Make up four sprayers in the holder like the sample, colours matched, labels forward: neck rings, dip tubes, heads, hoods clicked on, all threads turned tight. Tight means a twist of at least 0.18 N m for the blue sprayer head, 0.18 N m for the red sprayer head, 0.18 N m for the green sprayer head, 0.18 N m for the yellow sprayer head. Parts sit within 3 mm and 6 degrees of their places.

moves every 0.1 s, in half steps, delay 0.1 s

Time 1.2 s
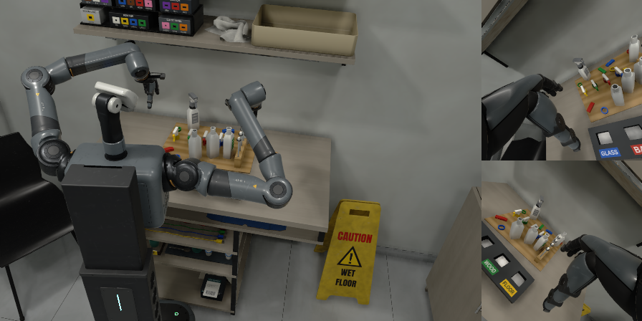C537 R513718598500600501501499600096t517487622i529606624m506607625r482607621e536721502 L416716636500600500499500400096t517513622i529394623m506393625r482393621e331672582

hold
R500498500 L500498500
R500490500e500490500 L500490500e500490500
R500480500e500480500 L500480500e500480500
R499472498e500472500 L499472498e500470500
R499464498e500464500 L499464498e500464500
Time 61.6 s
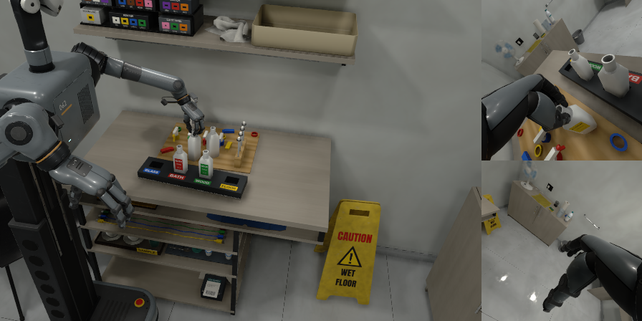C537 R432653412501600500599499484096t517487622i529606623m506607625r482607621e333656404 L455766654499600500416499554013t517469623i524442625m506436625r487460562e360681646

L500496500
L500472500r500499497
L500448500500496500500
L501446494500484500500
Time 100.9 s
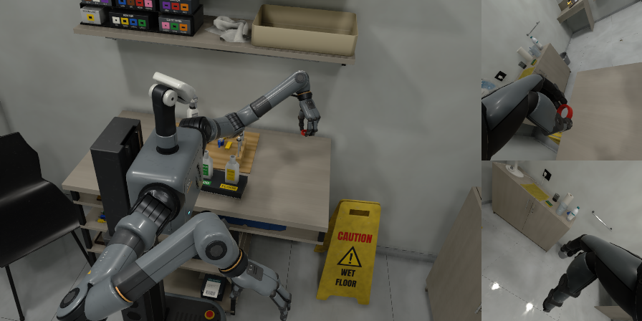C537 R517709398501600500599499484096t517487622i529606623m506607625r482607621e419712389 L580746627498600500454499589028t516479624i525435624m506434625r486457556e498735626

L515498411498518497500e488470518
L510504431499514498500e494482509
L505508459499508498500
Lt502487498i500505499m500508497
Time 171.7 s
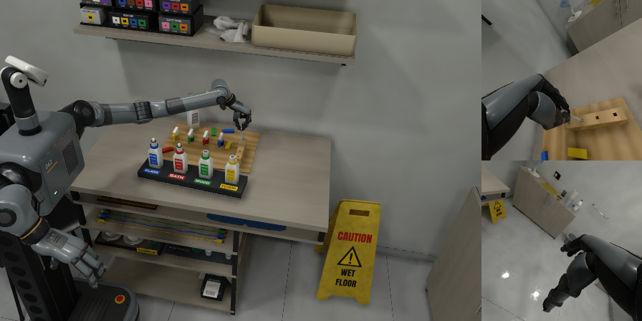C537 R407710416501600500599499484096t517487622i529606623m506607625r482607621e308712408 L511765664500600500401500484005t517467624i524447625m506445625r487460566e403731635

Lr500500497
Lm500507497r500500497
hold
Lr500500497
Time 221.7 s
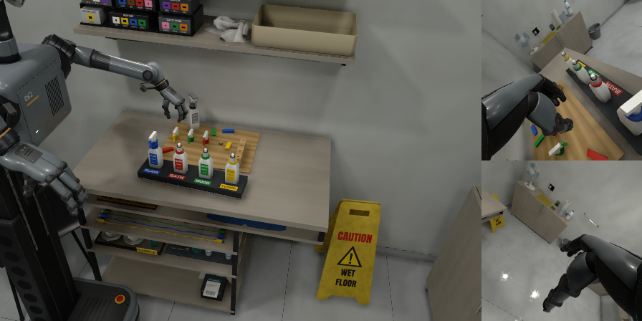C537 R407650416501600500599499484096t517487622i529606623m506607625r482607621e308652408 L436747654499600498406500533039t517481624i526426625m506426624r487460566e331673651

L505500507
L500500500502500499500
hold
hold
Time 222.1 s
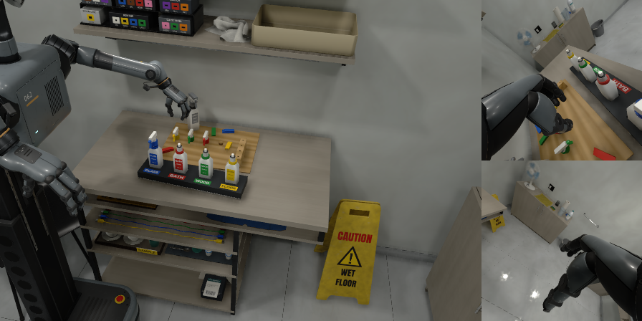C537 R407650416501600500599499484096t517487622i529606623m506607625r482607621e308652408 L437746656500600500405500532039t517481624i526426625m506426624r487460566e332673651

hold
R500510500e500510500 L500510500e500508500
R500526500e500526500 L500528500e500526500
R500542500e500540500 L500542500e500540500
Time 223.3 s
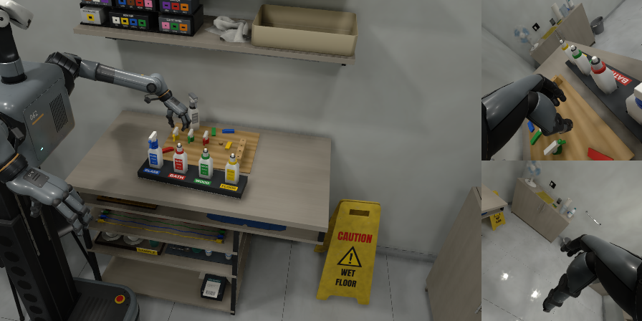C537 R407664416501600500599499484096t517487622i529606623m506607625r482607621e309667408 L437761656500600500405500532039t517481624i526426625m506426624r487460566e332687651

hold
L512510513503500498500
L527522530506498498500
L539534548509498496500
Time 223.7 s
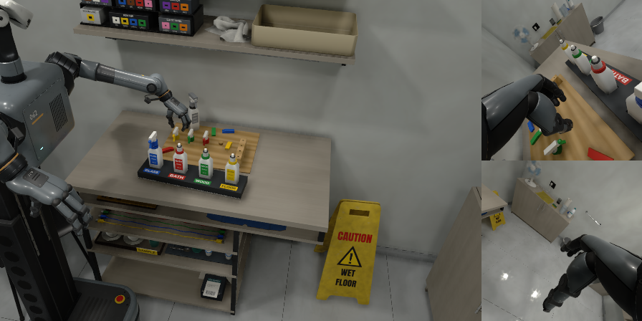C537 R407665416501600500599499484096t517487622i529606623m506607625r482607621e309667408 L439763658501600502405500532039t517481624i526426625m506426624r487460566e335689651

L549540558512500496500
L553544563514498495500
L554544562514498495500
L553546560514496495500
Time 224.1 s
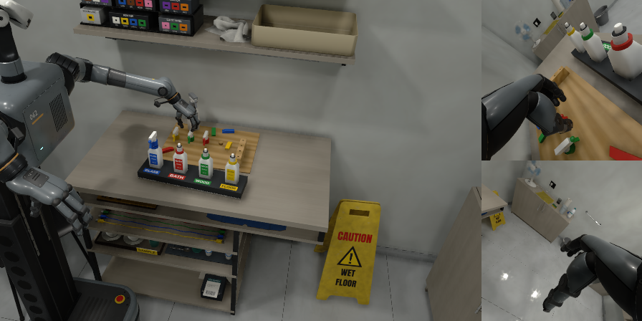C537 R407664417501600500599499484096t517487622i529606623m506607625r482607621e309667408 L449772670503599510405500531039t517481624i526426625m506426624r487460566e348695650

L555544559515492494500
L554546558517488496500
L550544553517486496500
L539534541515486497500
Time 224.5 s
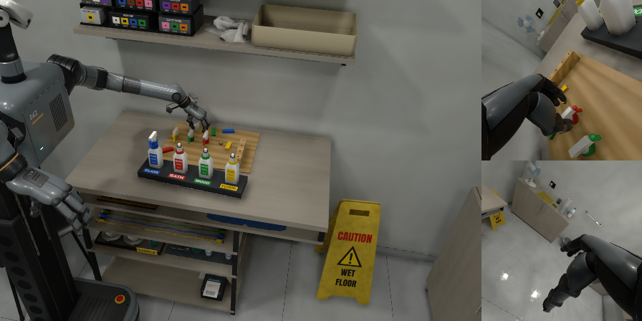C537 R407664416501600500599499484096t517487622i529606623m506607625r482607621e309667408 L461781683505598520403500525039t517481624i526426625m506426624r487460566e363702646

L527524527510488497500
L513512515506492498500
hold
hold
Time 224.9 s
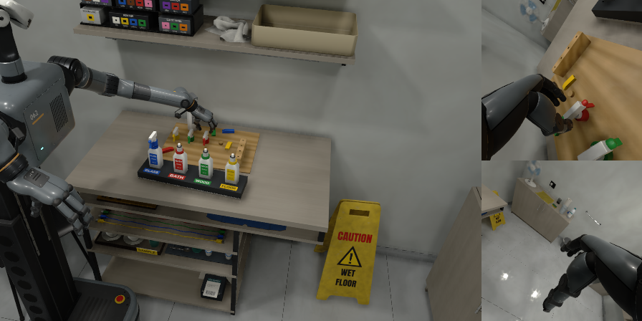C537 R407665416501600500599499484096t517487622i529606623m506607625r482607621e309667408 L466786689505596527402500518039t517481624i526426625m506426624r487460566e369704643

L500500500
hold
Lt500497500i500503500m500502500
L500506500t500494500i500505500m500505500
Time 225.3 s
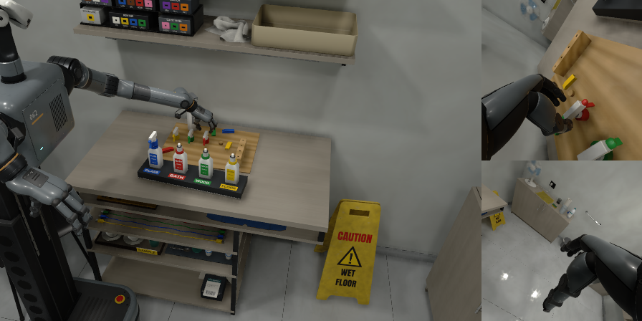C537 R407665416501600500599499484096t517487622i529606623m506607625r482607621e309667408 L466786689505596527402500518039t517481624i526426625m506426624r487460566e369704643

L499512498
L499518498t500495500i500505500m500505500
L500522500t500495500i500505500m500505500
L500524500i500505500m500505500
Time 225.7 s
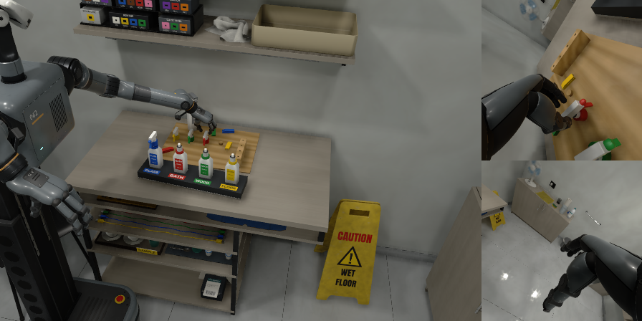C537 R407665416501600500599499484096t517487622i529606623m506607625r482607621e309667408 L466788688505596527402500518028t517476624i526431625m506431624r487460566e370705642

L502520499t500496500i500505500m500505500
L500514500t500495500i500505500m500505500
L500508500t500495500i500505500m500505500
Lt500495500i499505500m500505500
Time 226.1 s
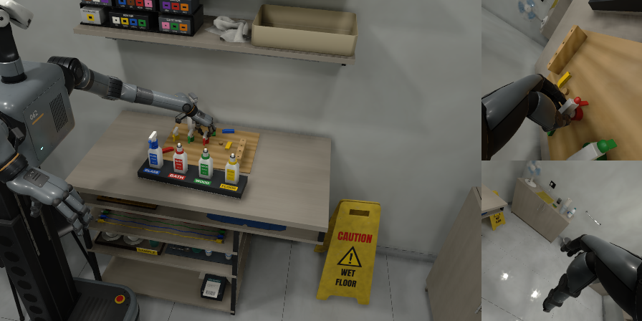C537 R407665416501600500599499484096t517487622i529606623m506607625r482607621e309667408 L466792688505596527402500518017t517471624i525437625m506437624r487460566e373706640

Lt500495500i499506500m500505500
Lt501495498i500502499m500502499
Lt502485495i500506497m500505497r500500498
Lt503476490i499510495m500509495r500500497
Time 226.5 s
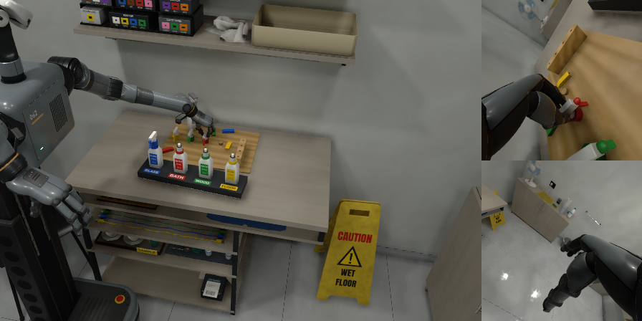C537 R407665416501600500599499484096t517487622i529606623m506607625r482607621e309667408 L466793688505596527402500518011t517468624i525441625m506441625r487460566e373707640

Lt503475490i499513495m500511495
Lm500511495r500500497
Lr500500497
hold
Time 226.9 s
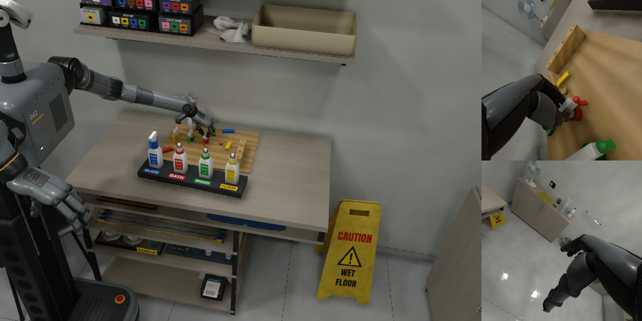C537 R407665416501600500599499484096t517487622i529606623m506607625r482607621e309667408 L466793688505596527402500518008t517465623i525440624m506441624r487460563e373707640

Lr500500497
hold
hold
L500474500i499514495r500499498
L498448494
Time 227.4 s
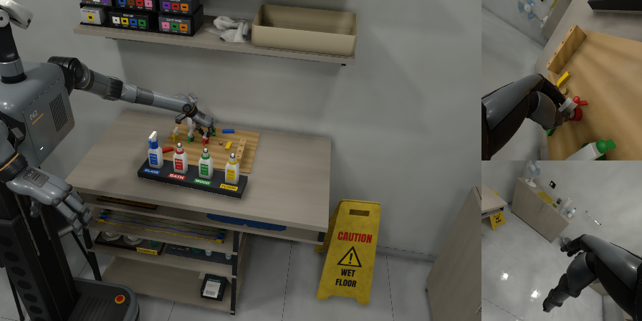C537 R407665416501600500599499484096t517487622i529606623m506607625r482607621e309667408 L466791688505596527402500518008t517465623i525440624m506441624r487459559e372706641

L494432475498500501500
L488428449494500502500r500499499
L484432430492498503500
L482442420491498504500
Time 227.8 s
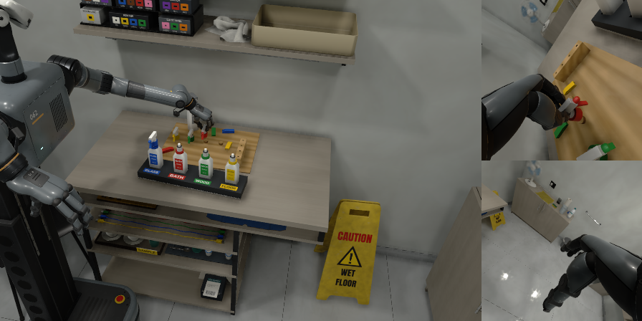C537 R407664417501600500599499484096t517487622i529606623m506607625r482607621e309667408 L465778681504597525402500517008t517465623i525441625m506441624r487458557e362703645

L478448417490496503500
L475448417490494503500
L473448418490492503500
L472446419490490503500
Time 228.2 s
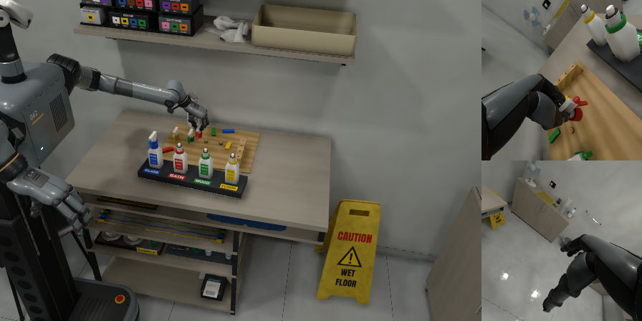C537 R407665416501600500599499484096t517487622i529606623m506607625r482607621e309667408 L459765661501598518401499513008t517465623i525441625m506441624r487458557e348700647

L467446420490488503500
L467448420491488504500
L466450418491488504500
L466454418490488503500
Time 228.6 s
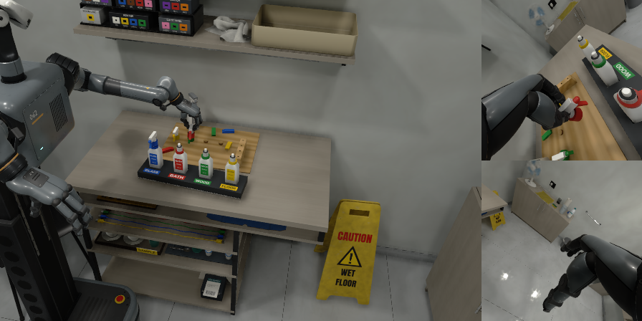C537 R407665416501600500599499484096t517487622i529606623m506607625r482607621e309667408 L452755646498599512400498505008t517465623i525441625m506441624r487458557e341701646

L466462418490488503500
L467468420490488503500
L473478435491490501500
L482488454494494502500
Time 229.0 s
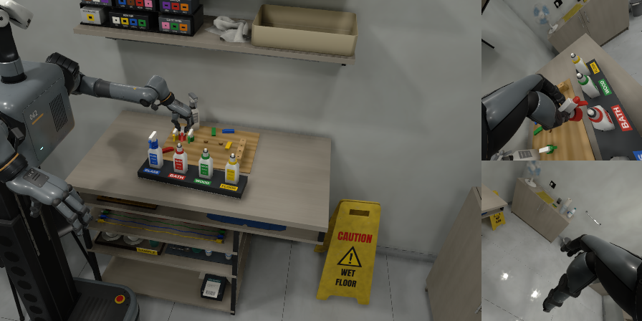C537 R407665416501600500599499484096t517487622i529606623m506607625r482607621e309667408 L445746627497600504400497495008t517465623i525441625m506441624r487458557e334704643

L490496475
hold
L500500500498500501500
hold
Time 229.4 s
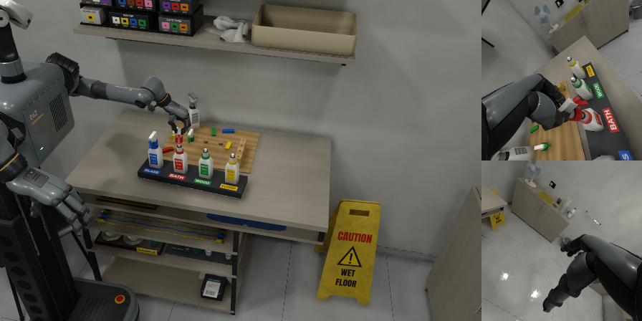C537 R407665416501600500599499484096t517487622i529606623m506607625r482607621e309667408 L443745624496600503400496494008t517465623i525441625m506441624r487458557e334704642

hold
L500500500
L500504500
L501510502
L501512502
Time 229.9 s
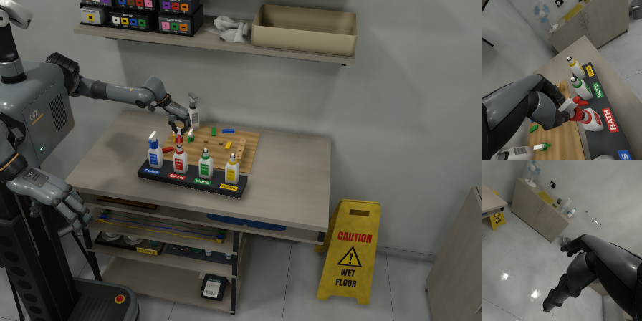C537 R407665416501600500599499484096t517487622i529606623m506607625r482607621e309667408 L443746624495600502400496494008t517465623i525441625m506441624r487458557e334704642

L503512500
L502512499
L500512500
L500510500
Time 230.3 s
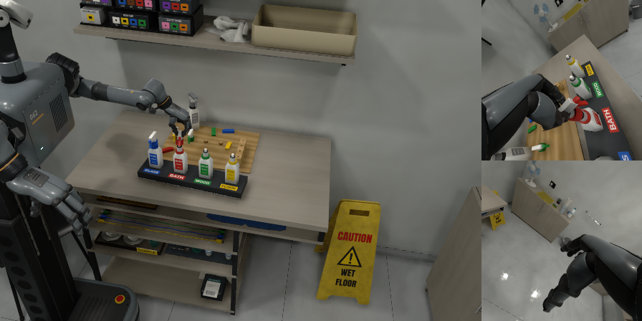C537 R407665416501600500599499484096t517487622i529606623m506607625r482607621e309667408 L444749624495600502400495494008t517465623i525441625m506441624r487458557e334705641

L500510500
L500508497
L498506494
L499504491502500499500
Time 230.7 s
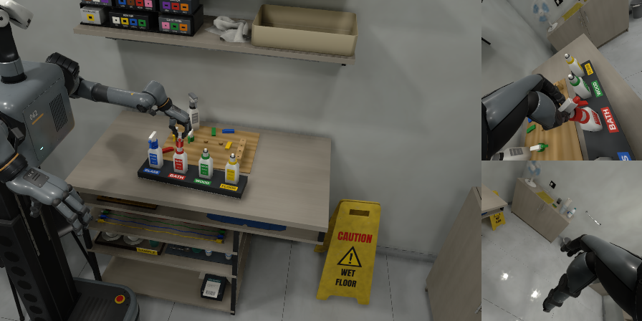C537 R407665416501600500599499484096t517487622i529606623m506607625r482607621e309667408 L444751624495600502400496494008t517465623i525441625m506441624r487458557e334706641

L497504490509500499500
L498502487515500497500
L497502485519500496500
L497504485522500496500
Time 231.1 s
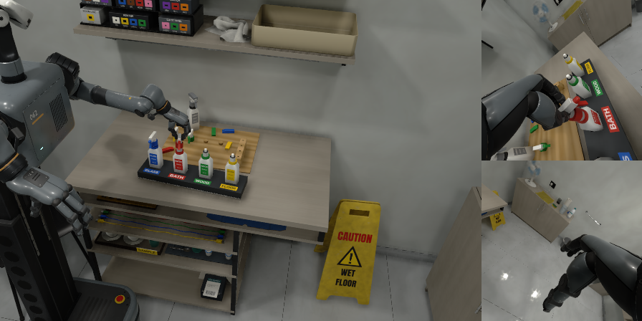C537 R407665416501600500599499484096t517487622i529606623m506607625r482607621e309667408 L443751621497599512400498494008t517465623i525441625m506441624r487458557e334707640

L498506487522500496500
L499508491522500496500
L499508496516500498500
L500510497
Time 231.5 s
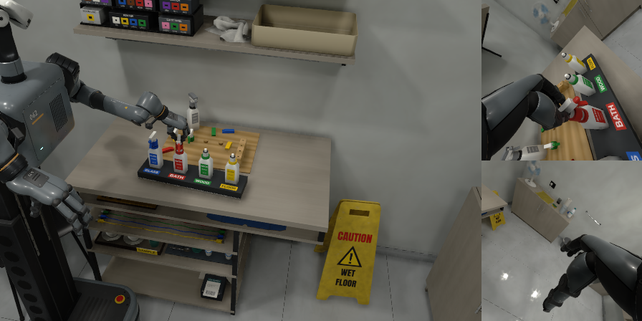C537 R407665416501600500599499484096t517487622i529606623m506607625r482607621e309667408 L443753620500597526400501494008t517465623i525441625m506441624r487458557e335709639

L500508500
hold
hold
L500502500500500500500
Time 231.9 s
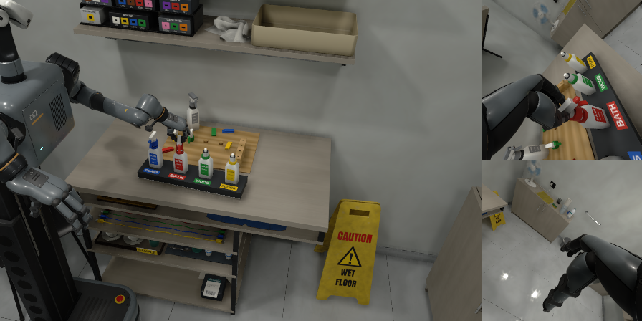C537 R407665416501600500599499484096t517487622i529606623m506607625r482607621e309667408 L443753620500596527400502494008t517465623i525441625m506441624r487458557e335709638

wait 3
Lt501487496i499508497m500507497
Lt500499500i500501500m500501500
Lt500501500i500499500m500499500
Lt500501500i500498500m500498500
Lt500501500i500498500m500498500
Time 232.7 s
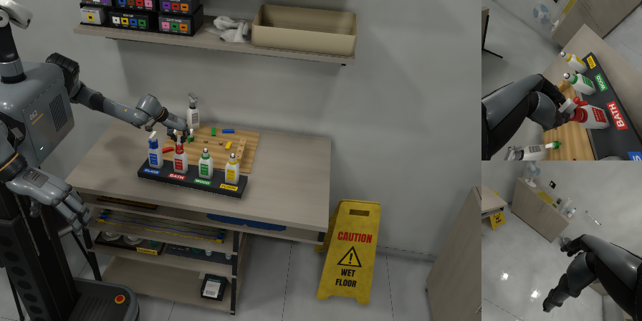C537 R407665416501600500599499484096t517487622i529606623m506607625r482607621e309667408 L443754620500596527400502494012t516468623i525439625m506439624r487458557e335709638

Lt500502500i500497500m500497500
Lt500508500i501492500m500492500r500501503
Lt501513500i501487500m500487500r500501505
Lt501517500i502484500m500483500r500502506
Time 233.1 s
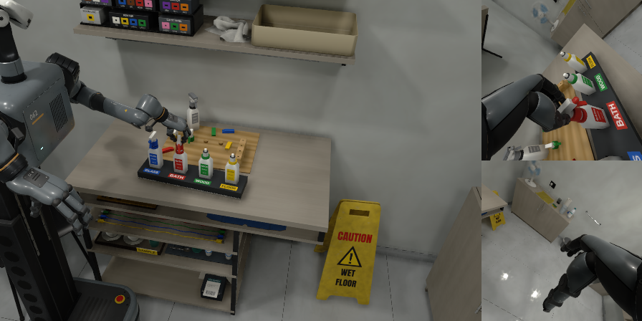C537 R407665416501600500599499484096t517487622i529606623m506607625r482607621e309667408 L443754620500596527400502494022t516472624i525434625m506434624r487459559e335709638

Lt500518500i502483500m500482500r500501506
Lt500513500i501488500
Lr500500503
hold
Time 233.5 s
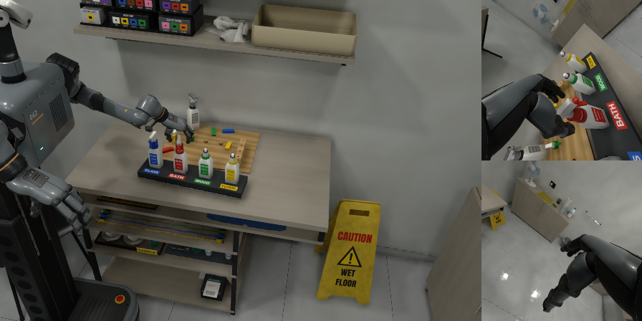C537 R407665416501600500599499484096t517487622i529606623m506607625r482607621e309667408 L443754620500596527400502494061t517492624i527415625m506414624r487460566e335709638

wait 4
L500498500
hold
L500498503
L499500506
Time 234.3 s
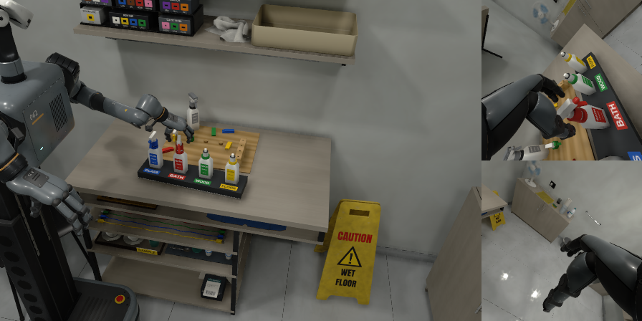C537 R407665416501600500599499484096t517487622i529606623m506607625r482607621e309667408 L443753620500596527400502494062t517493624i527414625m506414624r487460566e335709638

L498500511
L497500517
L496498522
L497498527
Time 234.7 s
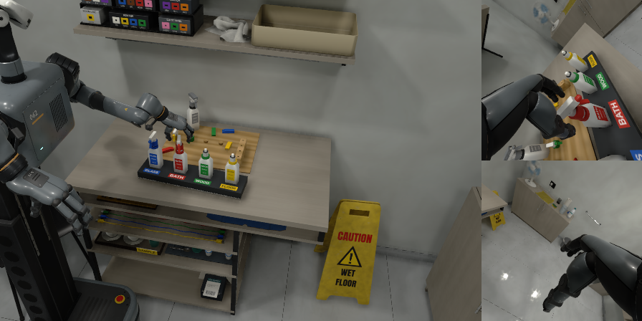C537 R407665416501600500599499484096t517487622i529606623m506607625r482607621e309667408 L443753622500596527400502494062t517493624i527414625m506414624r487460566e334708639

L497498530
L507498530497496500500e501490509
L527498530492486499500
L549498524487478499500
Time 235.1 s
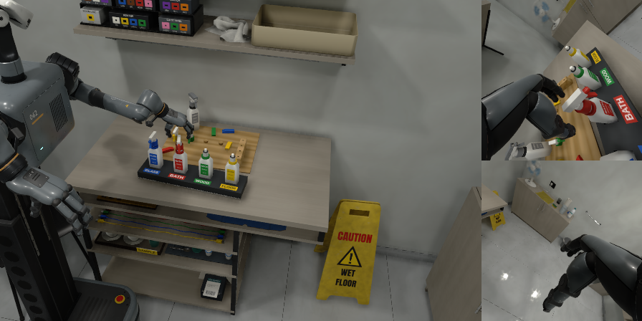C537 R407665416501600500599499484096t517487622i529606623m506607625r482607621e309667408 L443753628500596526400502493062t517493624i527414625m506414624r487460566e333706640

L564500511484476499500
L567498491486476498500
L559498465486476498500
L535498446487476495500
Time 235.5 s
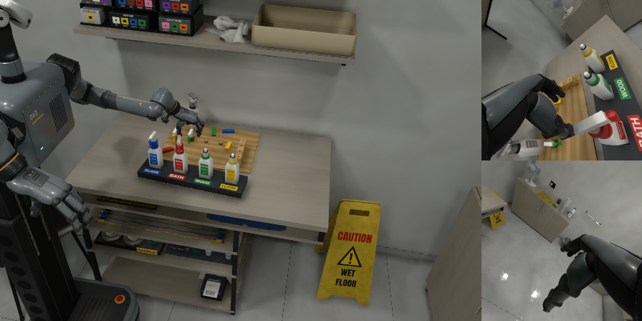C537 R407664417501600500599499484096t517487622i529606623m506607625r482607621e309667408 L455753630497599516403501476062t517493624i527414625m506414624r487460566e345712638

L503498439487476495500
L472500447487478495500
L446500465487478495500
L433502492489482495500e431500486
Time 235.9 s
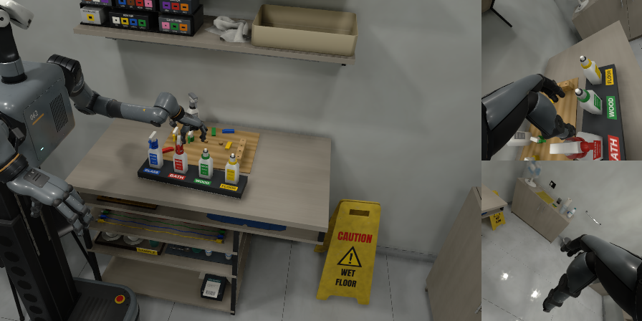C537 R407665416501600500599499484096t517487622i529606623m506607625r482607621e309667408 L457753618498600505409500459062t517493624i527414625m506414624r487460566e350719631

L431502520495490496500e424484500
L445502547
L468502565
L498502573t499501500
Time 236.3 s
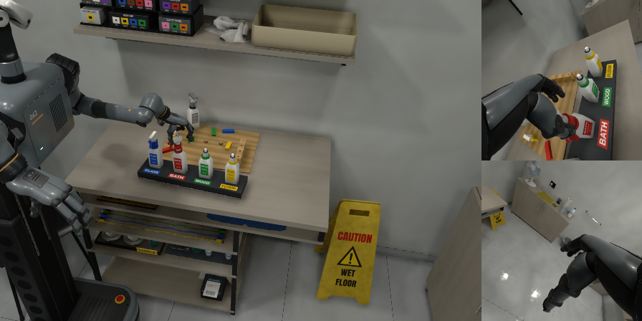C537 R407665416501600500599499484096t517487622i529606623m506607625r482607621e309667408 L444753621501600500413501451062t517492624i527414625m506414624r487460566e335717630

L529502568
L557500548
L573500519500500500500t499498500
L571500486
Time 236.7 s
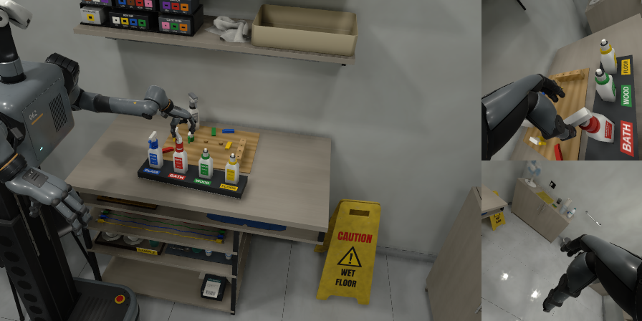C537 R407664416501600500599499484096t517487622i529606623m506607625r482607621e309667408 L448753634500600500413500451065t517495624i527414625m506414624r487460566e337715633

L557500456e563512495
L534498434t502498500e543512489
L502498424
L471502432
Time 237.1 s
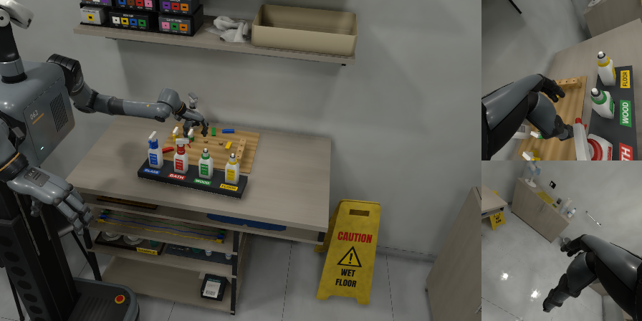C537 R407665417501600500599499484096t517487622i529606623m506607625r482607621e308667408 L460754625500600500413500451061t516492624i527414625m506414624r487460566e351719631

L442502453
L427502481t501502500
L427500515
L443502544
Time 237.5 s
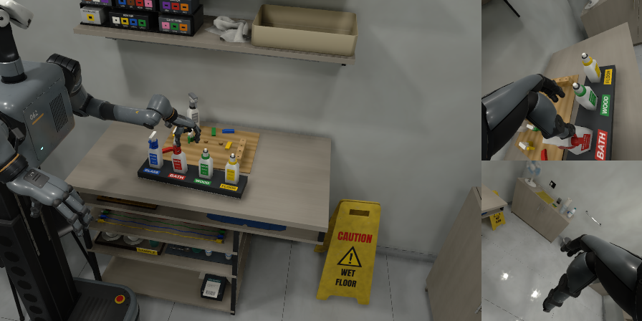C537 R407665416501600500599499484096t517487622i529606623m506607625r482607621e308667408 L450754616501600500413501451061t518491624i527414625m506414624r487460566e342719629

L468502565t499502500e454472518
L498502573t498502500e486476522
L531502567
L555500546t499499500
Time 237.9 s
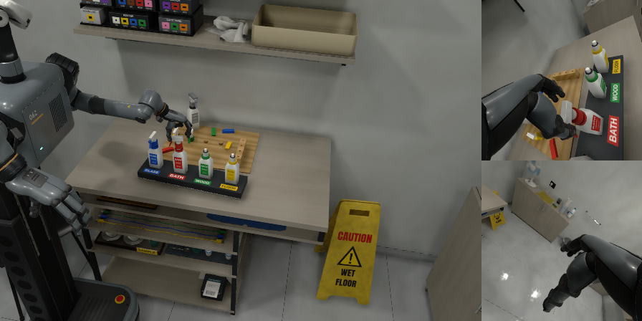C537 R407664416501600500599499484096t517487622i529606623m506607625r482607621e309667408 L443754630500600500413500451064t517495624i527414625m506414624r487460566e334714633

L571500520
L571498489t499497500
L559500455t500497500
L533500432
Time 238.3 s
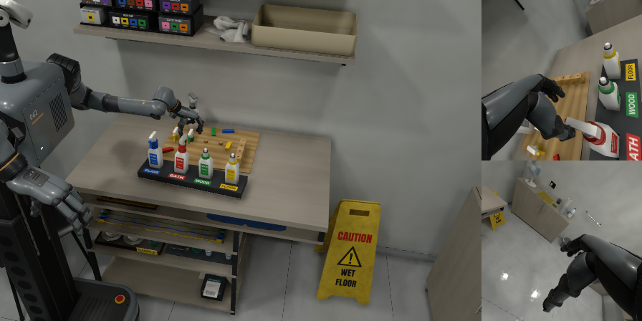C537 R407664417501600500599499484096t517487622i529606623m506607625r482607621e309667408 L456754633500600500413500451064t515495623i527414625m506414624r487460566e345716634

L499498422t502497500e513516483
L483490438t502499500e499508491
L495472479t502502500
L499460508500504500500
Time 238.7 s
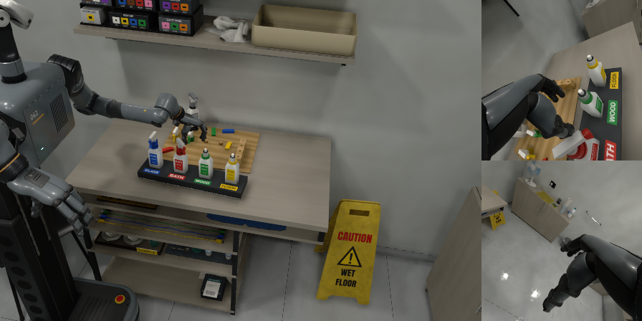C537 R407665416501600500599499484096t517487622i529606623m506607625r482607621e309667408 L458753619500600500413500451060t517490623i527414625m506414624r487460566e351719631

L479464512500514500500t500502500
L455478505498524501500
L438492503498528501500
L438502500500526500500
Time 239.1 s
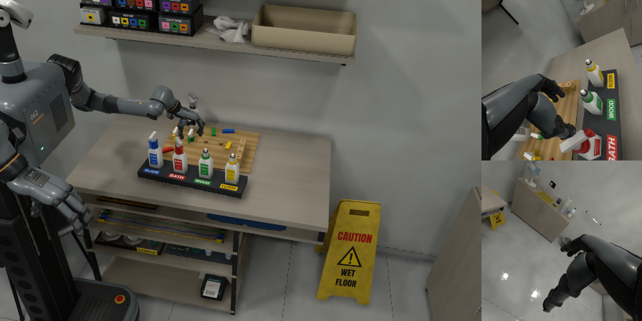C537 R407665417501600500599499484096t517487622i529606623m506607625r482607621e309667408 L452747621500600500407500462062t517492623i527414625m506414624r487460566e341714635

L449506497500522500500
L466506497500516500500
L486504500
hold
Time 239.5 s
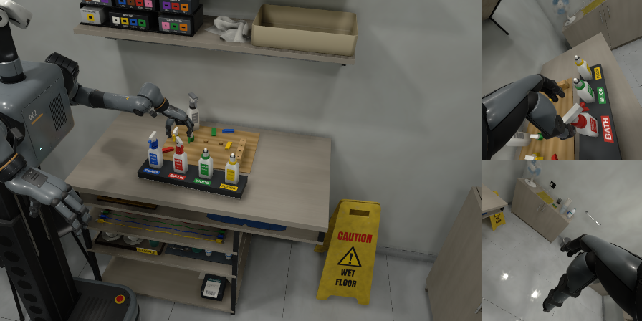C537 R407664416501600500599499484096t517487622i529606623m506607625r482607621e309667408 L443747620501600500403500475062t517493623i527414625m506414624r487460566e332711636

hold
L500500500
hold
hold
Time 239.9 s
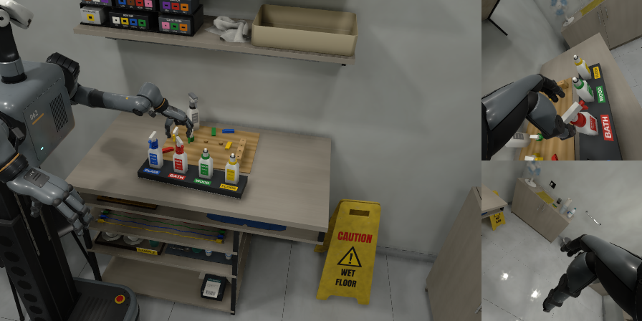C537 R407665416501600500599499484096t517487622i529606623m506607625r482607621e309667408 L443748621500600500403500476062t517493623i527414625m506414624r487460566e332710636

hold
L500502500500492500500t500494500i500504500m500505500
L500504500500484500500
L500506500500478500500i500504500m500505500
